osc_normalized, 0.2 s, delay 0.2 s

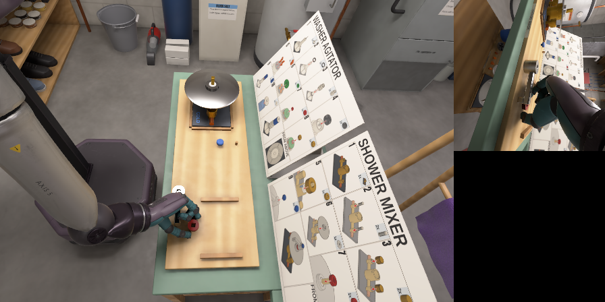R 483 -380 24, 64 -31 -70, 45 89 2, 22, tips 13 21 124, 15 72 125, 6 43 74, -10 40 66, -22 39 60. Base. Camera 506 -571 668, 10 53 -84, 100 -4 9

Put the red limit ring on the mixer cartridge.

[0.000, 0.000, 0.000, 0.000, 0.000, 0.000, 0.94, -0.001, 0.008, 0.001, -0.001, -0.015, 0.001, 0.000, 0.000, 0.000, 0.000, 0.000, 0.000, 0.000, 0.000, 0.000, 0.000, 0.000, 0.000]
